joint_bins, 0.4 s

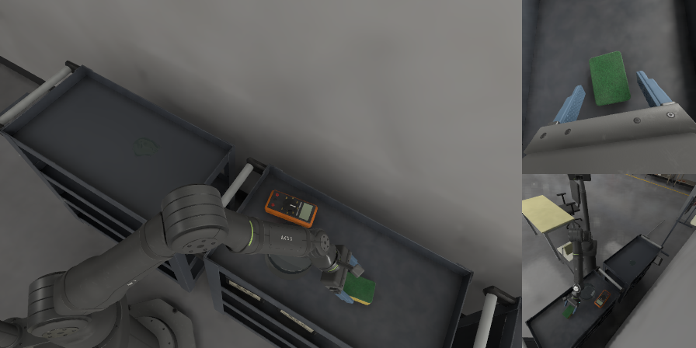R joints -1 54 80 -68 25 -86, 736 -72 51, 56 -38 -73, -57 -82 0, 92. Camera 349 -269 1102, 18 49 -85, 97 -25 6

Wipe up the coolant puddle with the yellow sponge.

130 139 119 125 128 131 120
